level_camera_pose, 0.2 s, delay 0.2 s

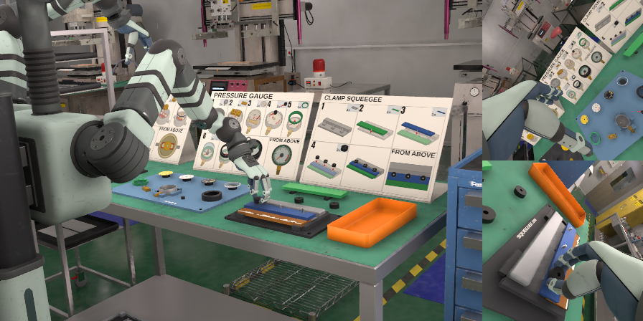R 20 449 1408, 0 100 0, 64 0 -77, 19, tips 14 24 104, 19 55 105, 5 56 105, -8 34 49. L -290 79 1609, 0 100 0, -64 0 -77, 81, tips 13 10 103, 18 -89 104, 3 -89 105, -11 -90 102. Base. Camera 1298, -1 24 97, 100 6 0
R505612602500600500564500423019t500500500i500500500m500500500r500500500 L427520652500600500436500423081t500500500i500500500m500500500r500500500 B500500500

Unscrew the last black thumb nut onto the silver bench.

R505612602500600500600500507004t499516495i499493498m500491497r500501499 L428520652500600500436500423081
